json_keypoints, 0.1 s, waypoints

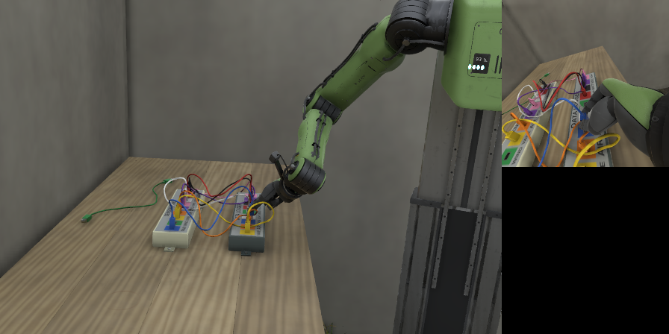R 119 -509 84, 14 -73 -67, -99 -11 -9, 2, tips 11 34 124, 17 58 126, 6 45 62, -10 44 55. Base. Camera 1277 -26 543, -89 -38 -27, -40 91 4
{"arm": {"points": [102.0, -422.2, 164.7, 130.4, -508.1, 85.1, 108.3, -510.7, 83.1], "thumb": [11.5, 33.9, 124.2], "index": [16.8, 57.7, 125.6], "middle": [6.2, 44.8, 62.5], "ring": [-10.0, 43.5, 55.4]}, "base": [0.0, 0.0, 0.000]}

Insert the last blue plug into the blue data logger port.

{"arm": {"points": [107.9, -425.5, 164.1, 135.5, -511.8, 84.7, 115.7, -514.1, 82.8], "thumb": [19.6, 66.1, 110.1], "index": [21.6, 27.7, 110.3], "middle": [6.2, 44.8, 62.4], "ring": [-10.0, 42.9, 55.7]}, "base": [0.1, 0.0, 0.000]}
